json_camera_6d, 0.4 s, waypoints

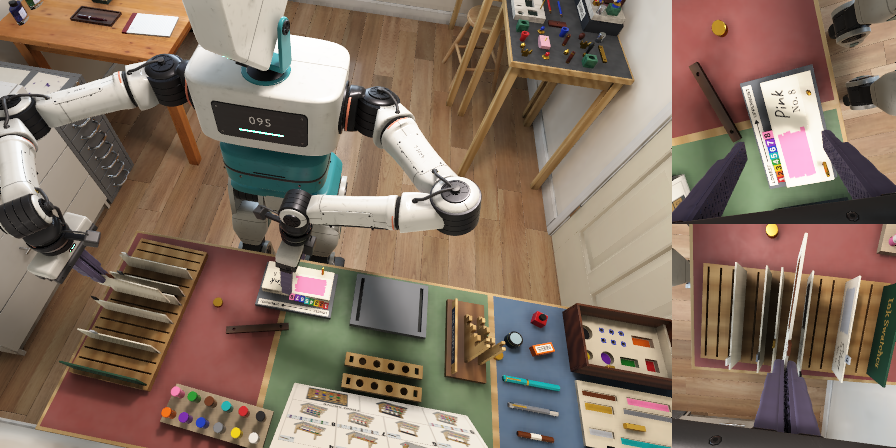R -533 116 893, -3 50 86, -24 84 -49, 2. L -106 120 994, -11 59 80, 26 -76 59, 93. Base. Camera 1032, 5 -52 -85
{"right": {"position": [-0.533, 0.116, 0.893], "rotation": [0.970, 0.224, -0.098, -0.243, 0.835, -0.493], "gripper": 0.002}, "left": {"position": [-0.106, 0.120, 0.994], "rotation": [-0.959, -0.273, 0.070, 0.260, -0.763, 0.592], "gripper": 0.093}, "base": [0.000, 0.000, 0.000]}

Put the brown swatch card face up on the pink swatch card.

{"right": {"position": [-0.467, 0.108, 0.889], "rotation": [0.874, 0.392, -0.288, -0.451, 0.875, -0.178], "gripper": 0.000}, "left": {"position": [-0.176, 0.125, 0.951], "rotation": [-0.841, -0.512, 0.176, 0.462, -0.511, 0.725], "gripper": 0.093}, "base": [0.000, 0.000, 0.000]}
